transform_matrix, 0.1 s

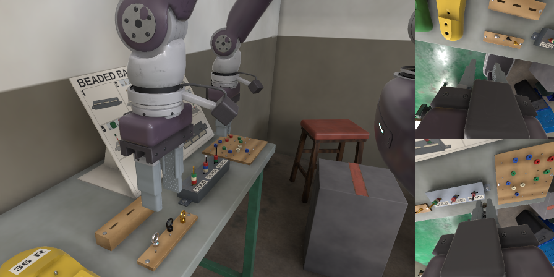R 484 -94 111, 0 -1 -100, 0 -100 1, 11. L 416 269 159, 1 0 -100, 0 -100 0, 40. Base. Camera 206 540 389, 42 -82 -40, -89 -46 1
right matrix: 1.000 0.003 0.004 0.484 0.003 -1.000 -0.011 -0.094 0.004 0.011 -1.000 0.111; gripper: 0.011
left matrix: 1.000 0.001 0.011 0.416 0.001 -1.000 0.003 0.269 0.011 -0.003 -1.000 0.159; gripper: 0.040
base: 0.000 0.000 0.000

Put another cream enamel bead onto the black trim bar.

right matrix: 1.000 0.004 0.005 0.488 0.004 -1.000 -0.003 -0.067 0.005 0.003 -1.000 0.104; gripper: 0.000
left matrix: 1.000 0.001 0.011 0.416 0.001 -1.000 0.002 0.269 0.011 -0.002 -1.000 0.159
